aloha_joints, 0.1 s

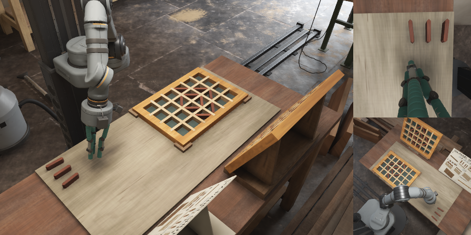R joints -15 57 23 120 -33 29 21, 463 -258 75, 6 -30 -95, -75 -64 15, 21. Torso joints 652. Base. Camera 1186 -592 963, -50 52 -69, 72 70 1
[-0.260, 0.993, 0.398, 2.094, -0.571, 0.501, 0.368, 0.16, 0.652, 0.000, 0.000, 0.000]

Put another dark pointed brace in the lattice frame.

[-0.140, 0.949, 0.463, 1.976, -0.540, 0.545, 0.296, 0.16, 0.652, 0.000, 0.000, 0.000]
